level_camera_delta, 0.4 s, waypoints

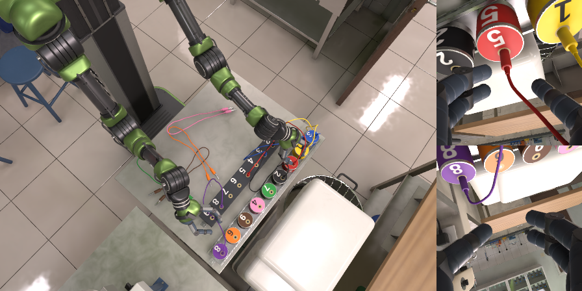R -11 1158 105, 74 58 -35, 57 -26 78, 36, tips 0 -27 146, 12 26 147, -12 26 146. L 329 1238 388, 35 85 -40, 89 -18 42, 43, tips 0 33 145, 12 -27 147, -12 -27 146. Base. Camera 1369, 1 94 33, 100 -1 0

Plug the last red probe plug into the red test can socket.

R487515587536529435500t500500500i500500500m500500500 L489422512500500500497t500497500i500500500m500500500 B500500500
